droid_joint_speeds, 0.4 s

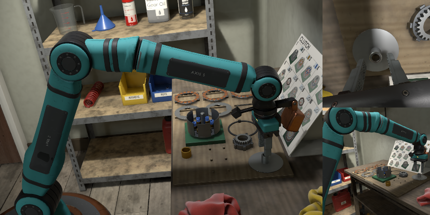R joints 17 22 87 0 71 -12, 830 -231 70, 0 1 -100, 9 100 1, 40. Camera 402 -1146 793, 12 87 -48, 97 -20 -13

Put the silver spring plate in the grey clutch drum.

[0.00, 0.00, 0.00, 0.00, 0.00, 0.00, 0.64]
